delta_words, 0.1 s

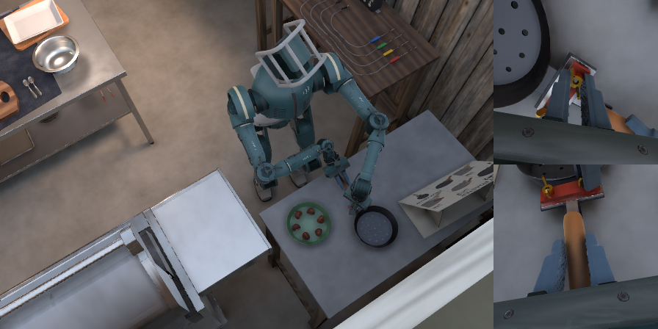R 335 1895 750, 45 58 -68, -84 1 -54, 23. L 364 1890 652, 0 100 0, -78 1 62, 13. Base. Camera 2849, -5 91 41, 100 6 0

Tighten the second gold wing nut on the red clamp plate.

R right 0 ccw 1 close 23 L right 1 down 1 near 1 cw 28 close 13 B500500500
